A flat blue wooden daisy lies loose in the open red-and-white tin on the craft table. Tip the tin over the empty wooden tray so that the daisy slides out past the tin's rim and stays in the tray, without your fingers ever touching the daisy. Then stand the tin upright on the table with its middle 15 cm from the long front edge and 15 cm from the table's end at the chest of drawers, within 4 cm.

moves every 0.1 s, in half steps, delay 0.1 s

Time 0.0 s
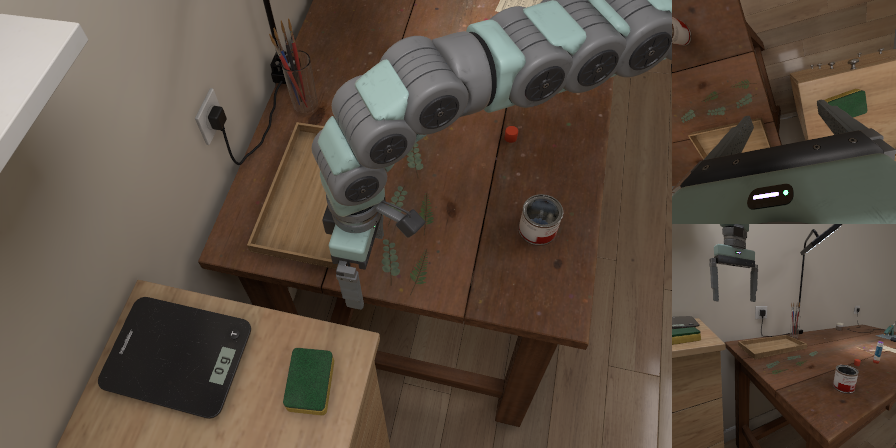C558 R487718365500600500473500404110e538635384

hold
R504502500498504498500
R516508509494510496500e516554511
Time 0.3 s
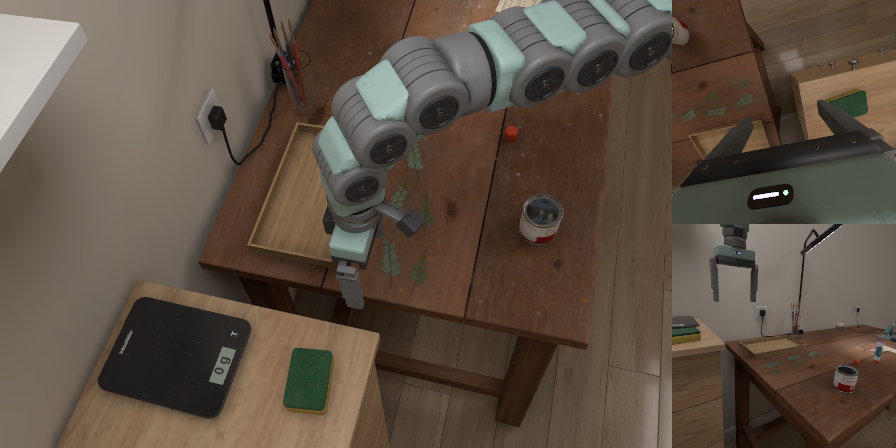C558 R487718365500600500472500404110e538635384

R523512517492514494500e521570517
R539522527492518492500e521572527
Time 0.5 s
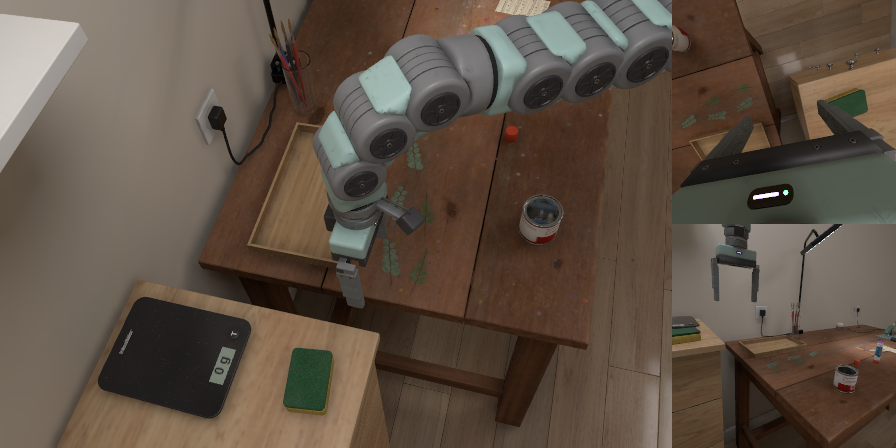C558 R489719365502600497468498405110e538639385

R545524532488524490500e525562543
R555530536486530488500e530556555
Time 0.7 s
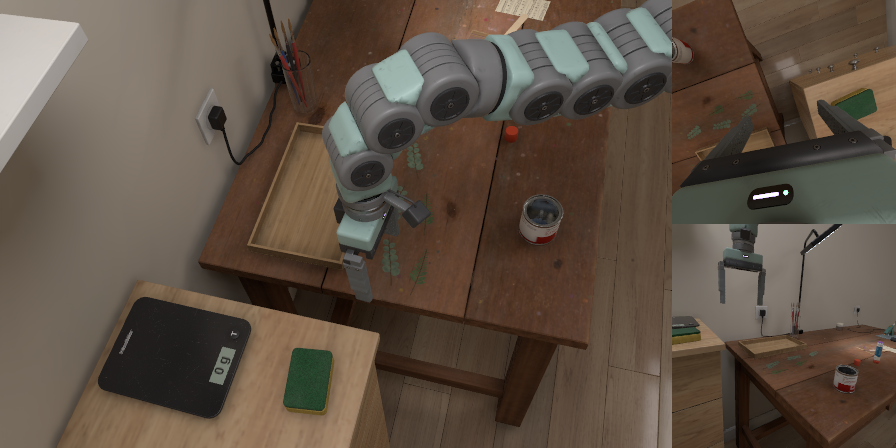C558 R493720368504600493461495408110e541647388

R559532540484532485500e536546567
R559530540484532485500e536538571
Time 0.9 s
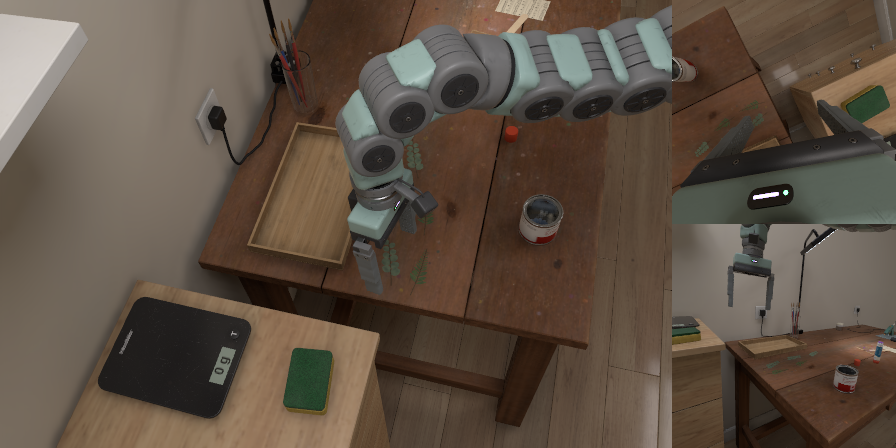C558 R499724372508599487451492413110e544654394

R557524538482532485500e541528577
R555526538482532487500e539536589
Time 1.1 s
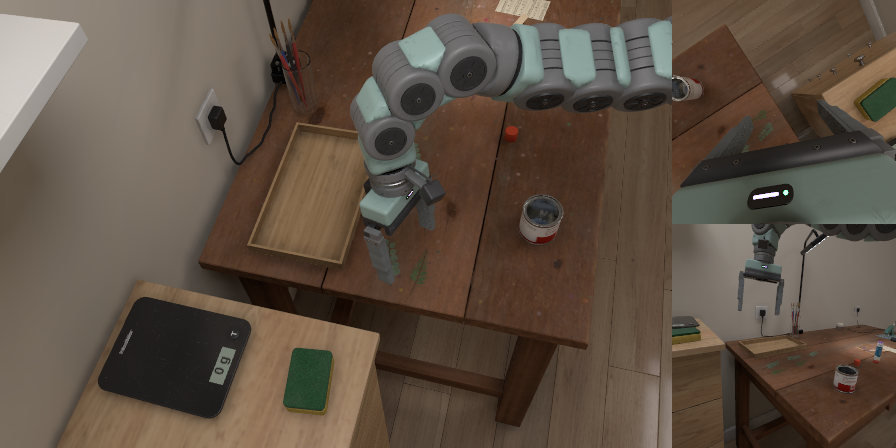C558 R505727376510597480441490420110e549658402

R553522538482532489500e540548613
R555524538482530489500e538558627
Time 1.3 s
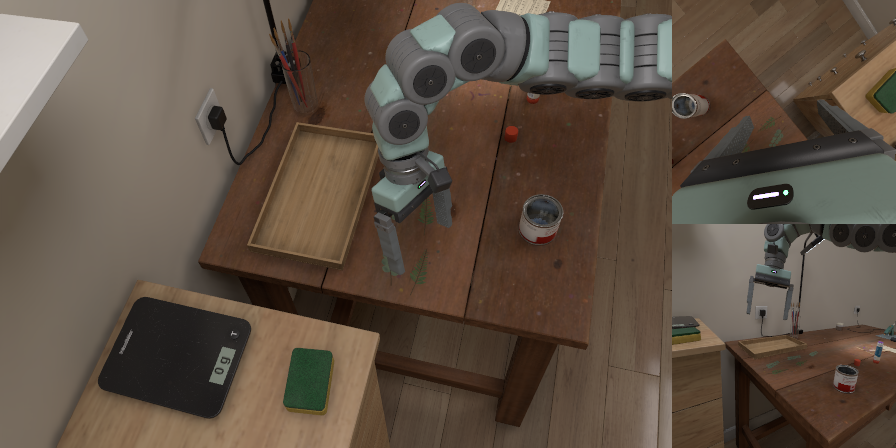C558 R510729380511596473431488429110e553661411

R557528538480530487500e536566631
R557528536478530487500e546564626
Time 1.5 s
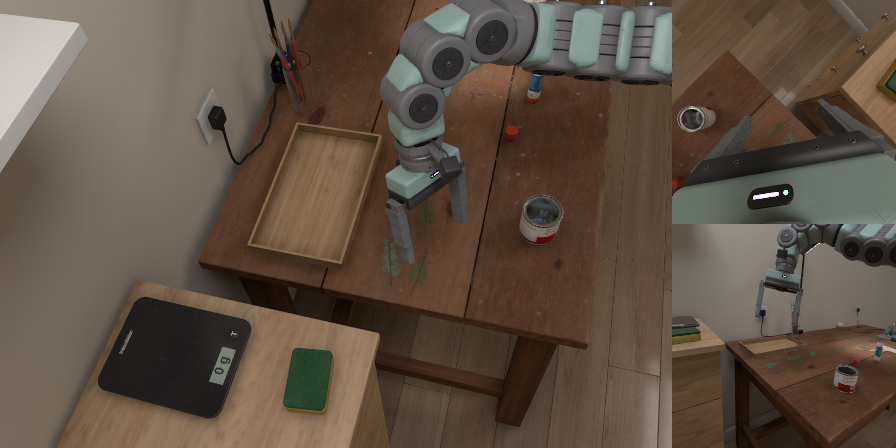C558 R516732384511593466423486437110e558667424

R555526538476530489500
R553526536476532489500
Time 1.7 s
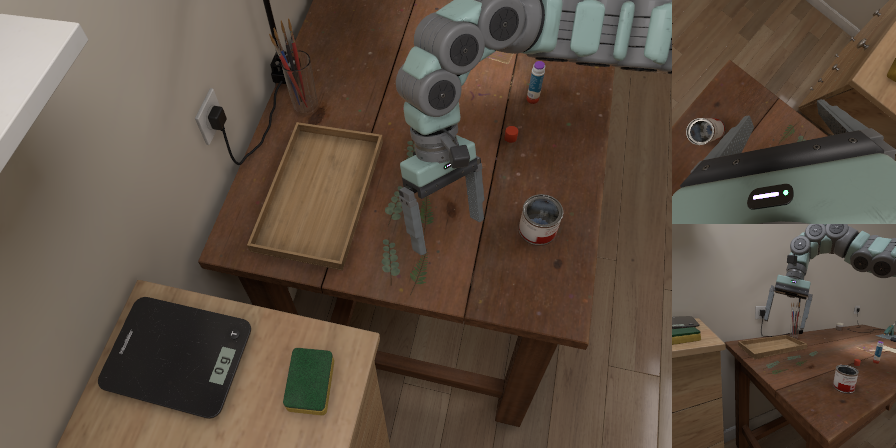C558 R522735388510590458416485447110e562674437

R553526538476532489500
R553524538476532491500e581558595
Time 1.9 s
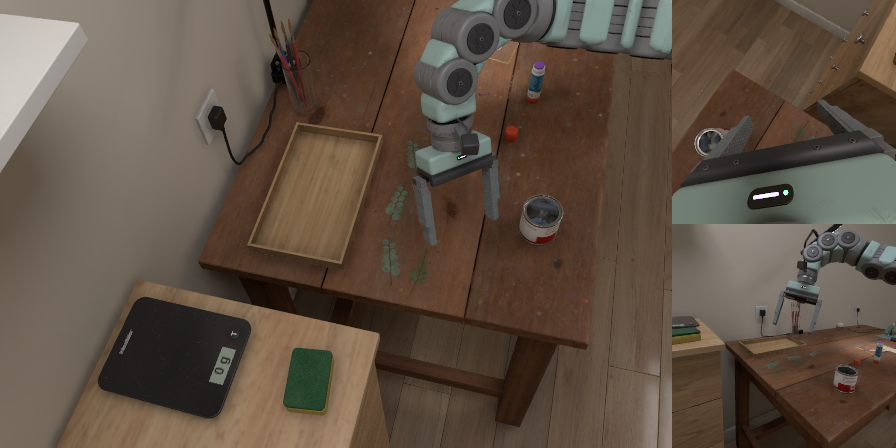C558 R528738392508587451410485458110e569679448

R553524540476530493500e589558587
R549522538476532495500e595548577
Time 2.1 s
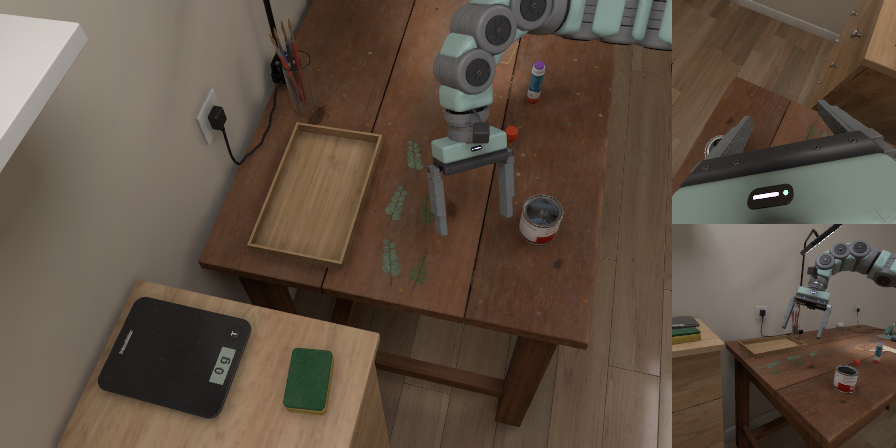C558 R534740396504582444406485470110e578684458

R551524540476532493500e602542569
R549524540474532495500e606540560
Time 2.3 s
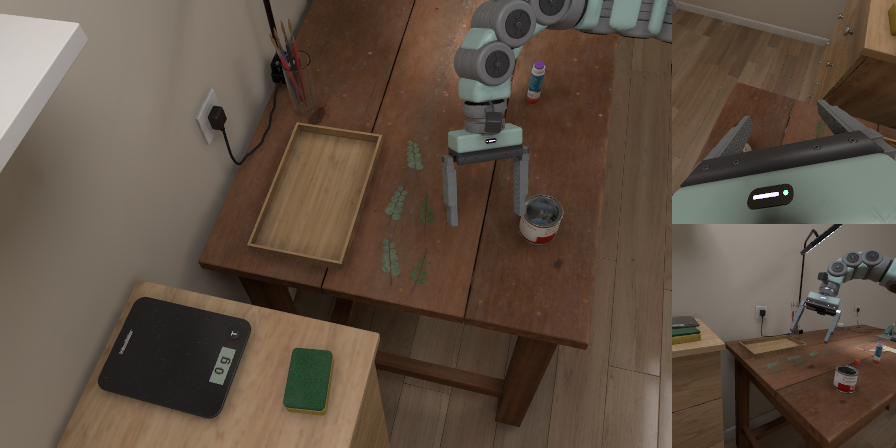C558 R539743400499578437403485482110e588689466

R549524540474530497500e610542550
R551524542476530497500
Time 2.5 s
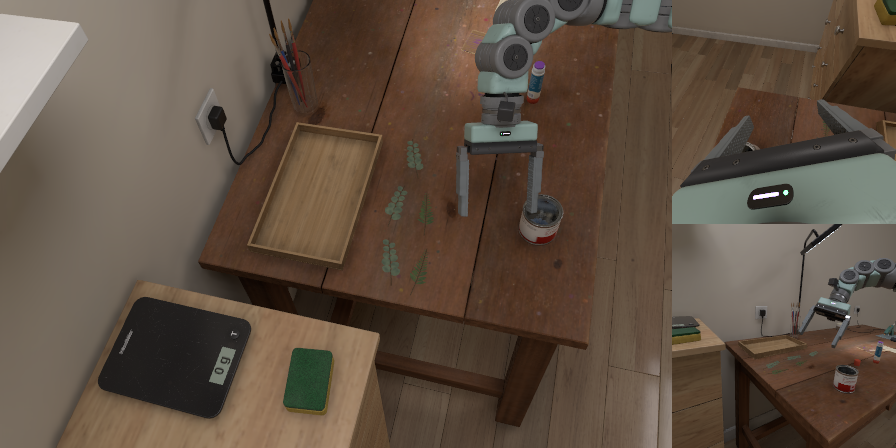C558 R543745403495573432401485492110e599693472

R549522542476532497500
R553524542476530497500
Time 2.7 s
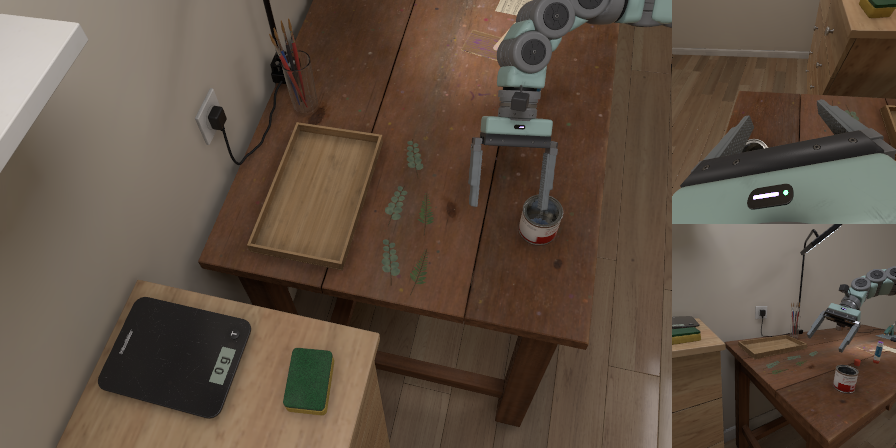C558 R549747407488568427401486504110e611697477

R551524542476530499500
R551526544476530501500
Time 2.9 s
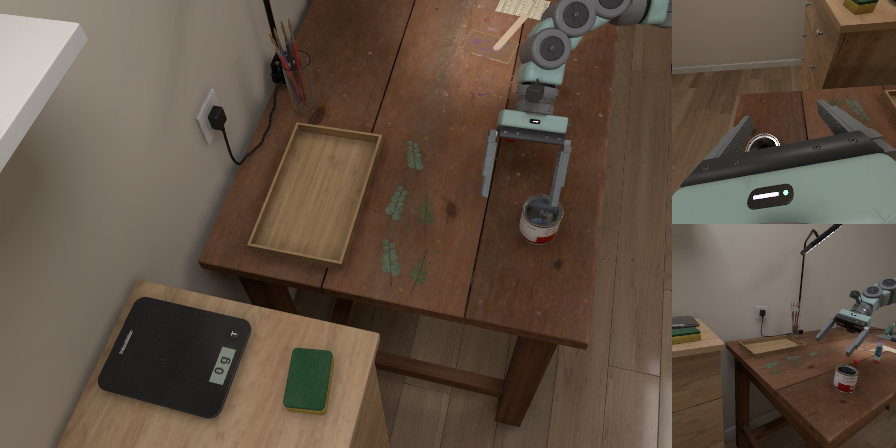C558 R554750411480562424402488516110e623701479

R551526544476528501500
R551526544476528501500
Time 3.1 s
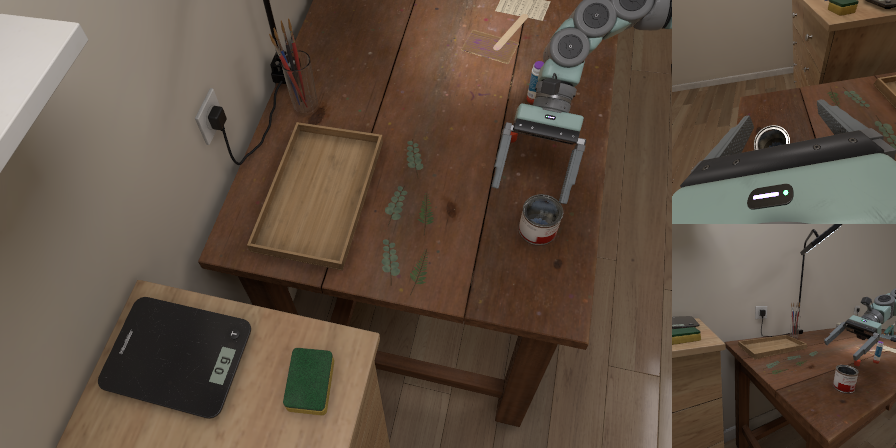C558 R560752416471555421405490528110e636705479

R549526544476530503500
R551532544476530503500
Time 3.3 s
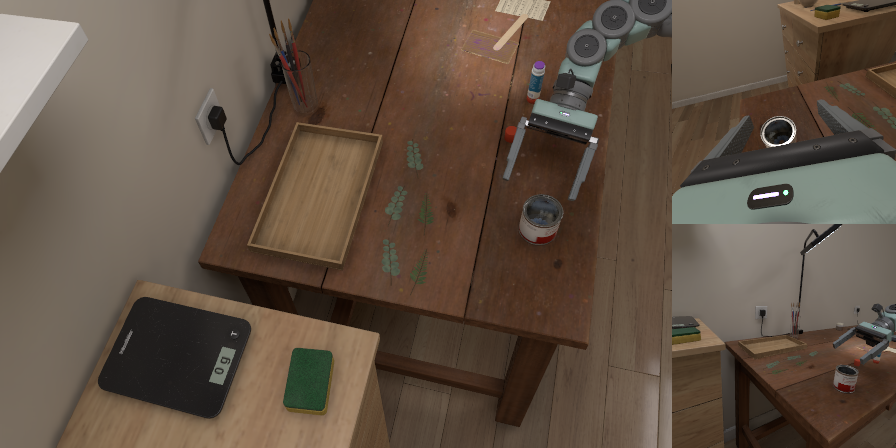C558 R565755421462547420408492539110e647710477

R549538544476528503500e579538467
R539538537478524503500
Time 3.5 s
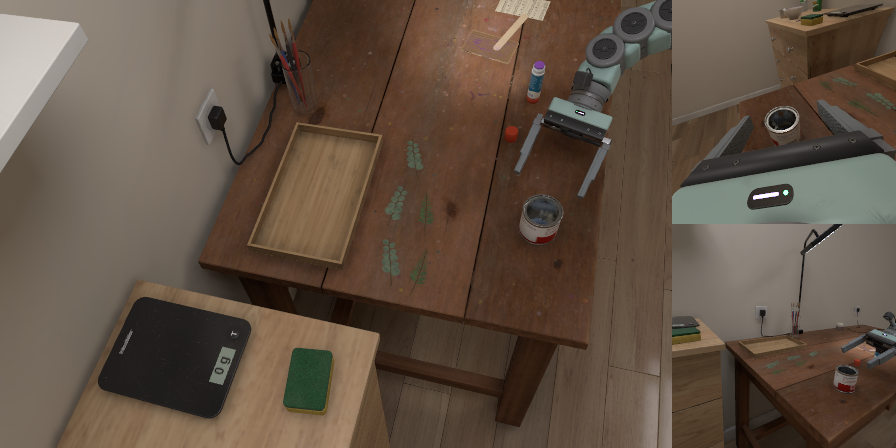C558 R572759426450538422415496552110e658714473

R527540525482520503500
R514530512490514504500
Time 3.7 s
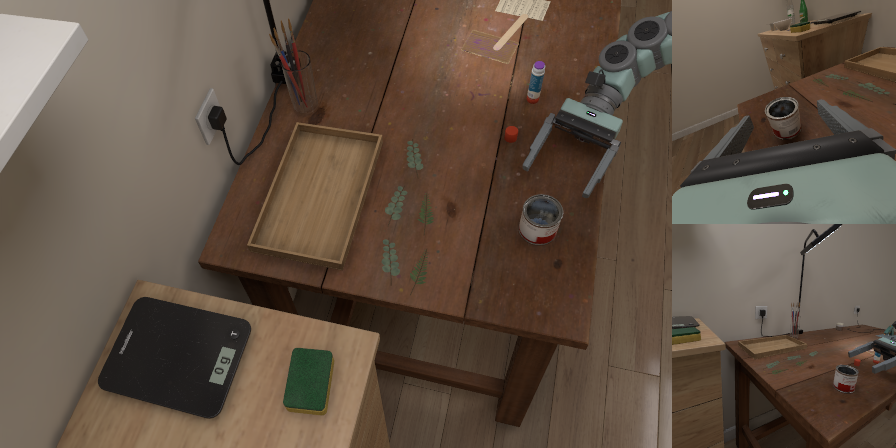C558 R575762430445532423418498558110e664718469

hold
hold
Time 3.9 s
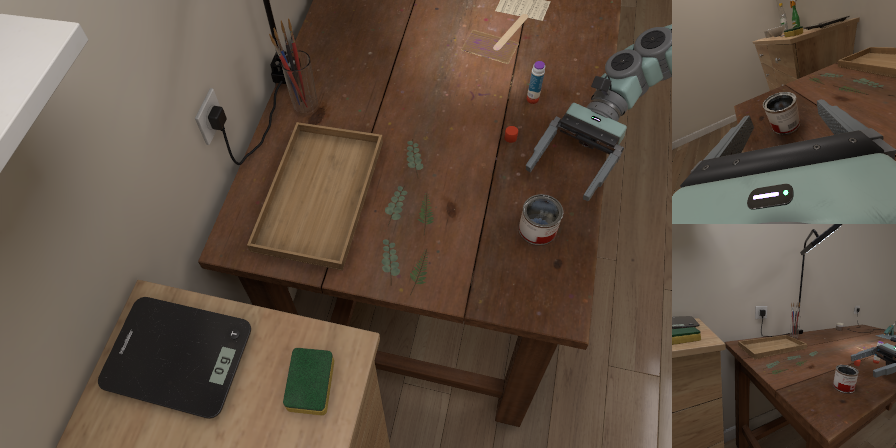C558 R577766431439527425422500563110e666722466

R498500498500500498500
hold
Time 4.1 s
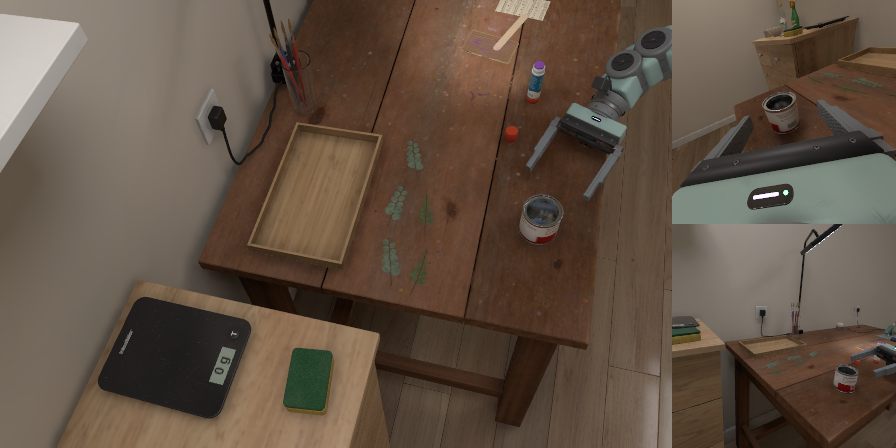C558 R577766431439527425422500563110e667722466

R500500500500500500500
hold
R500500500
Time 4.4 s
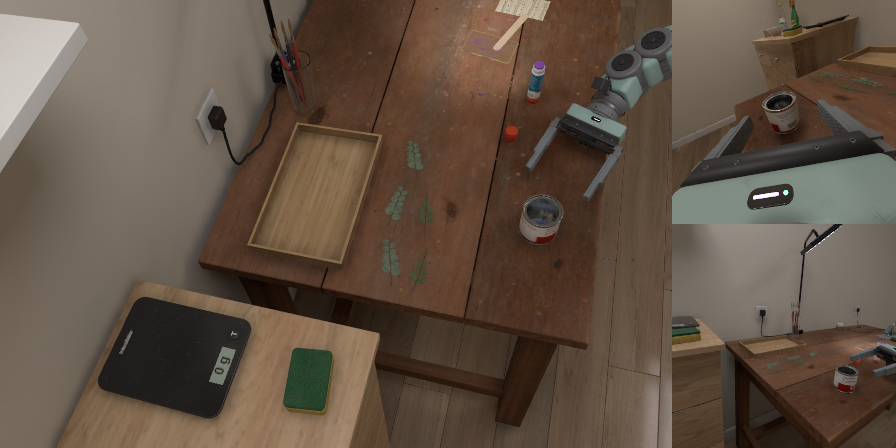C558 R577766431439527425422500563110e667722466

R498502496
R487512480
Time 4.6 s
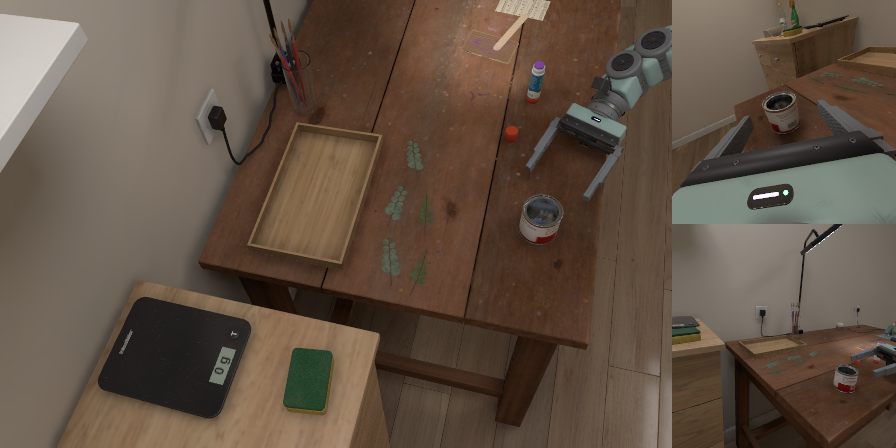C558 R576766431439527425422500563110e667722466

R473522461
R460530447
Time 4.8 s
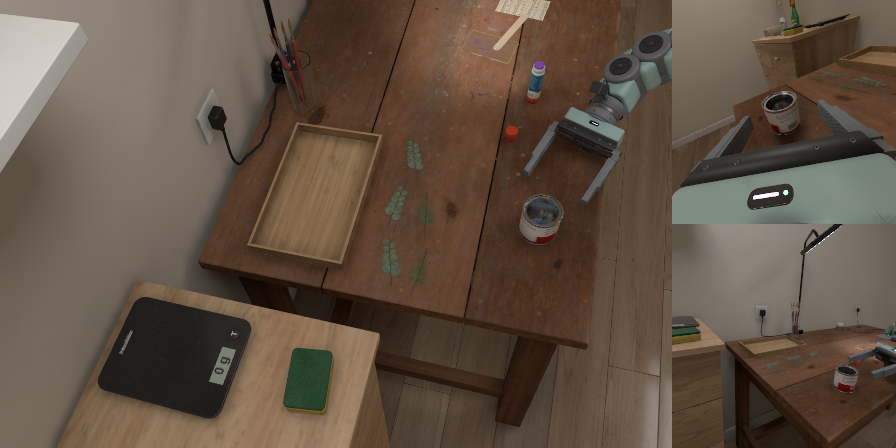C558 R575768428440527425422500563110e666723465

R456534441
R460532443
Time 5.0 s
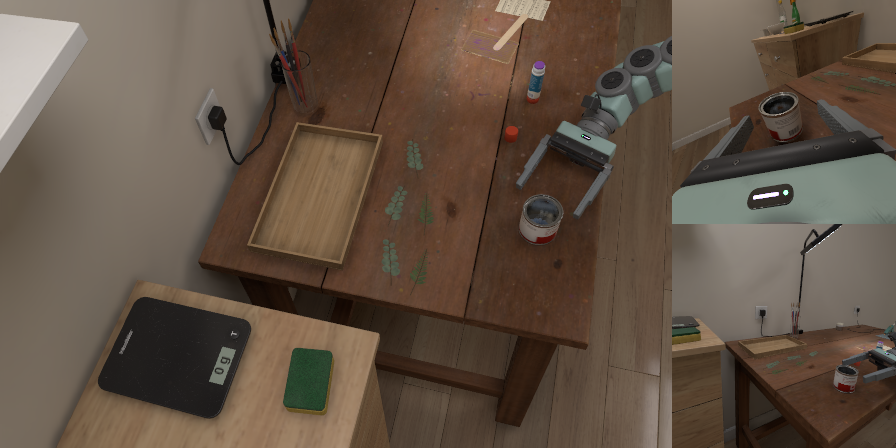C558 R571770424440527425422500563110e662726462

R468528451502500498460
R475522467502502498460
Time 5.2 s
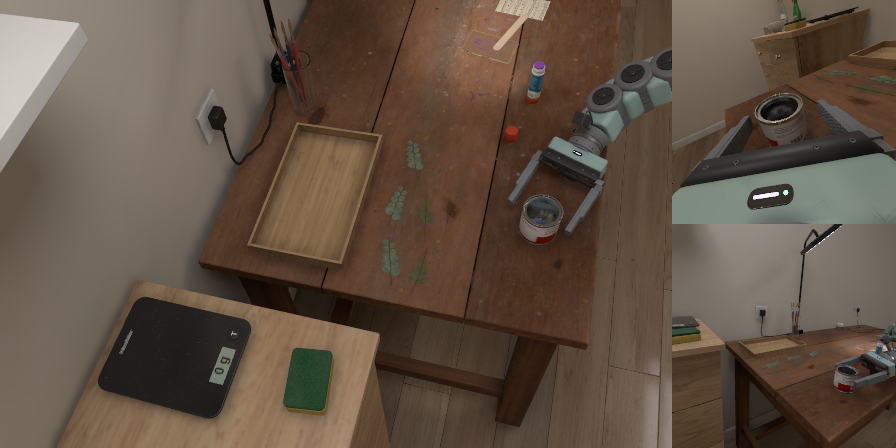C558 R566774416440527425422500563110e659729459

R483516477502502500460
R492508488502500500460
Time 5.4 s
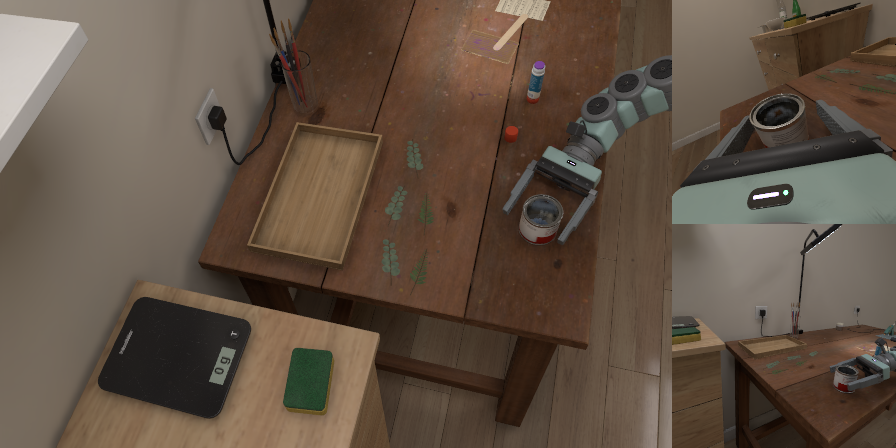C558 R563776413439527425422500563102e656730456

R496502496500500500460
hold
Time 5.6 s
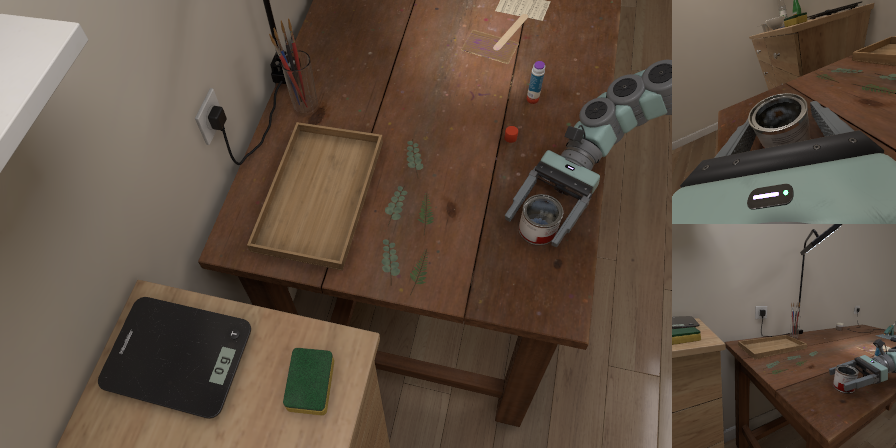C558 R563777412440527425422500563084e655731455

hold
hold
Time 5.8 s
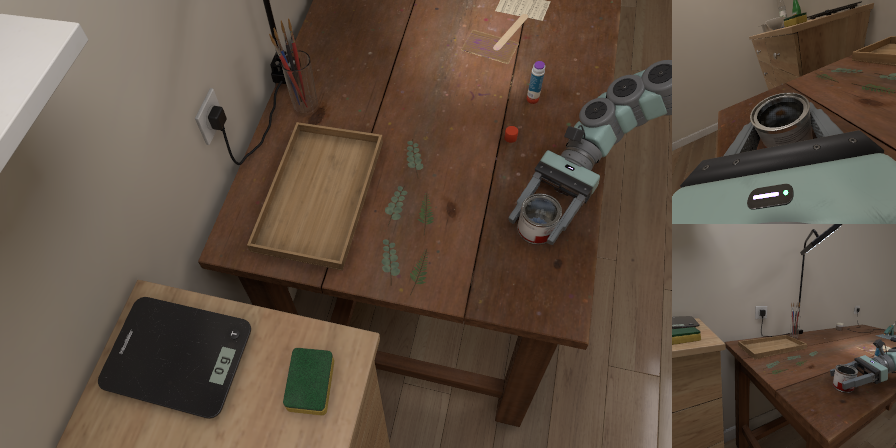C558 R563777412439527425422500563072e655731455

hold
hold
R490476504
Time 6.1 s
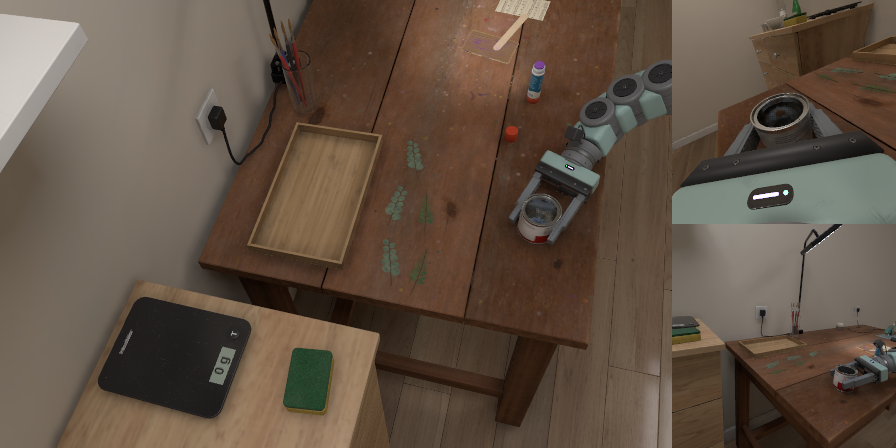C558 R563777412439527425422500563071e655731455

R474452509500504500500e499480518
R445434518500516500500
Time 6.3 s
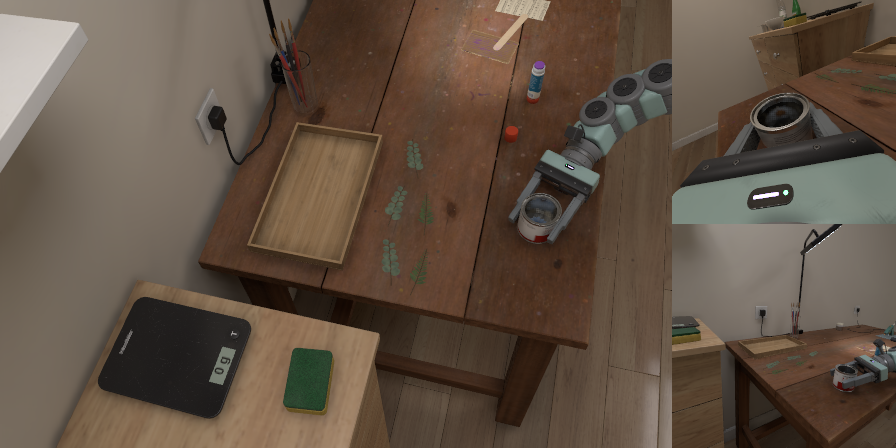C558 R563777412439527425422500563071e655730456

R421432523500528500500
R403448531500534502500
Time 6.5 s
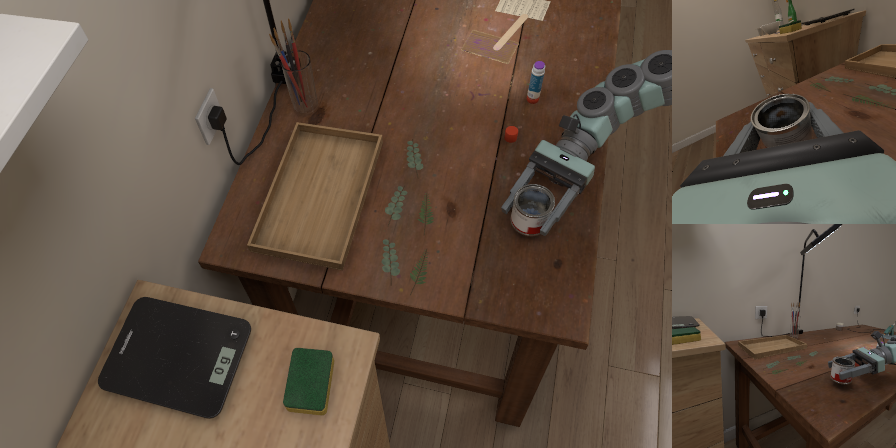C558 R557769414437528428425500566072e655728458

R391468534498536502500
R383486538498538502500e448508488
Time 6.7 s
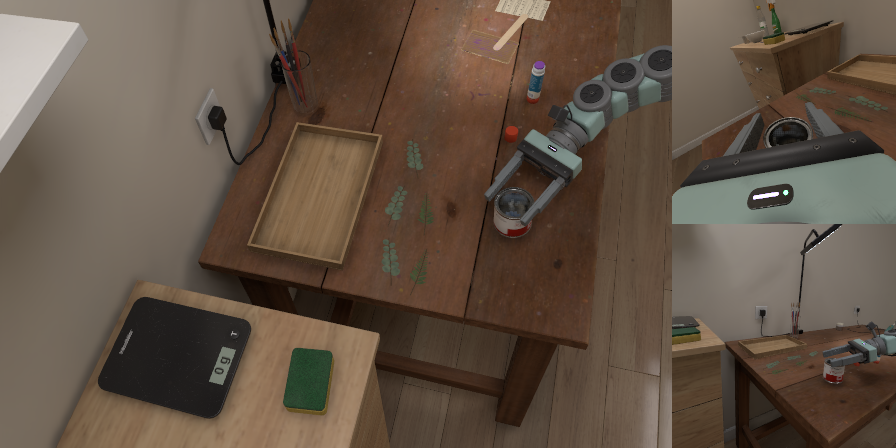C558 R550764416431529434431500572072e652726458

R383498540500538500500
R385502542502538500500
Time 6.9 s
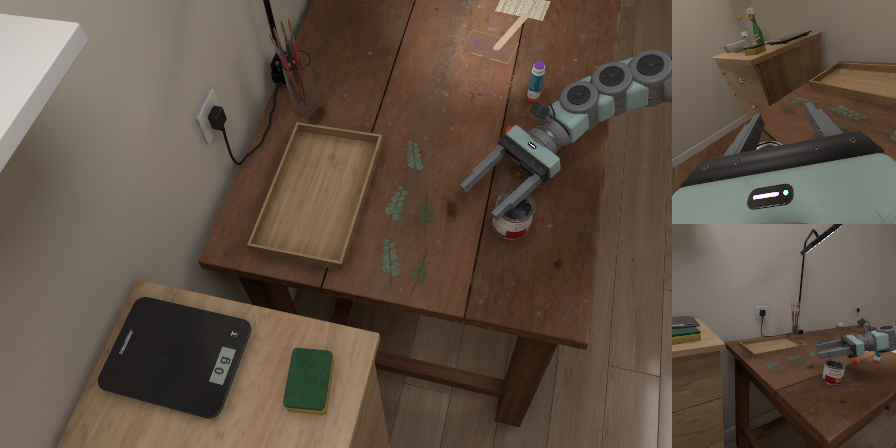C558 R535761421422527444442501582072e646727457

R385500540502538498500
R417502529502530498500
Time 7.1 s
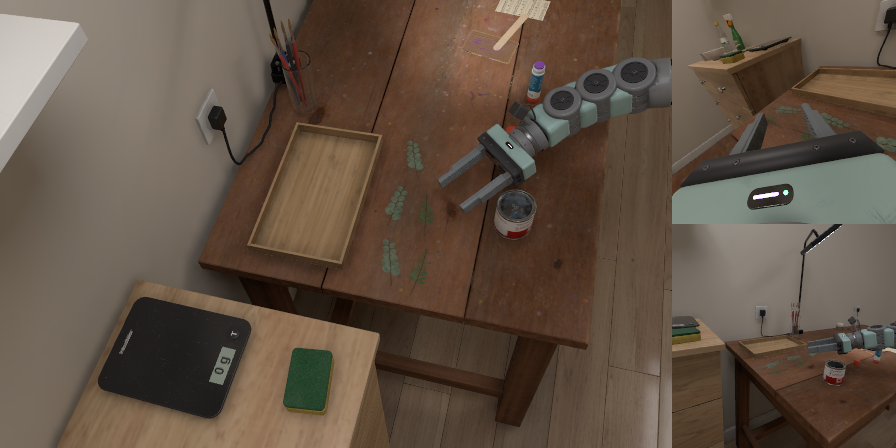C558 R523761425415527454453501588058e639728455

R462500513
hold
